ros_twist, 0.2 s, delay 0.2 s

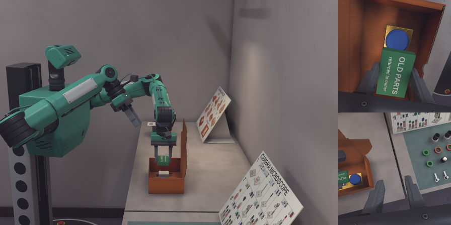R 551 -318 344, 58 0 -81, 14 -98 10, 34. L 601 -89 112, 0 0 -100, -97 -25 0, 49. Base. Camera 968 -1652 757, -21 94 -26, 98 22 2

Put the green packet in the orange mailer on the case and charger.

right_twist: {linear: {x: 0.000, y: 0.000, z: 0.000}, angular: {x: 0.00, y: 0.00, z: 0.00}}
right_gripper: {position: 0.034}
left_twist: {linear: {x: 0.002, y: 0.004, z: -0.127}, angular: {x: -0.02, y: 0.00, z: 0.00}}
left_gripper: {position: 0.046}
cmd_vel: {linear: {x: 0.000, y: 0.000}, angular: {z: 0.00}}
